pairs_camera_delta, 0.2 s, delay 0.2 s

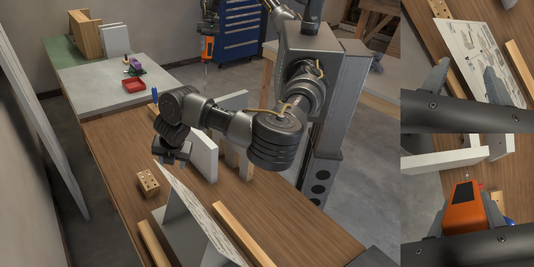R 35 -428 1442, -5 97 25, -80 11 -59, 42. L -88 93 906, -8 53 85, 98 21 -4, 54. Base. Camera 937, -1 -81 -59

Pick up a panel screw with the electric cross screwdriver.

R: position x=-1 y=-1 z=-2 grip=-10 | L: position x=+1 y=+1 z=-2 rotation rx=+0.1 ry=+0.0 rz=+0.0 | base forward=+0 left=+0 turn_left=-2.9
